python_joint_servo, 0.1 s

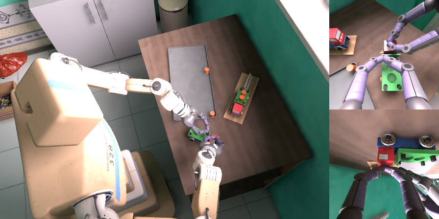R joints 69 29 -94 91 -26 -25 -3, 514 -67 82, 52 49 -70, -68 73 0, 0, tips 0 -5 145, 0 5 146. L joints 34 5 -37 84 -44 -50 132, 495 -17 84, 49 -51 -71, -73 -69 -1, 0, tips 0 4 145, 0 -6 146. Torso joints 538. Base. Camera 222 -399 1257, 11 42 -90, 93 -37 -6
right.servo_j([1.200, 0.503, -1.638, 1.584, -0.462, -0.441, -0.048])
right.gripper.move(0.000)
right.move_thumb(0.000, -0.005, 0.145)
right.move_index(0.000, 0.005, 0.146)
left.servo_j([0.590, 0.079, -0.648, 1.463, -0.772, -0.879, 2.312])
left.gripper.move(0.000)
left.move_thumb(0.000, 0.004, 0.145)
left.move_index(0.000, -0.006, 0.146)
torso.move(0.538)
base.move(0.000, 0.000, 0.000)

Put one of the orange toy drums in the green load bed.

right.servo_j([1.197, 0.501, -1.641, 1.578, -0.463, -0.440, -0.049])
right.move_thumb(0.000, 0.016, 0.133)
right.move_index(0.000, -0.026, 0.126)
left.servo_j([0.576, 0.102, -0.593, 1.528, -0.818, -0.935, 2.372])
left.move_thumb(0.000, 0.004, 0.142)
left.move_index(0.000, 0.002, 0.139)
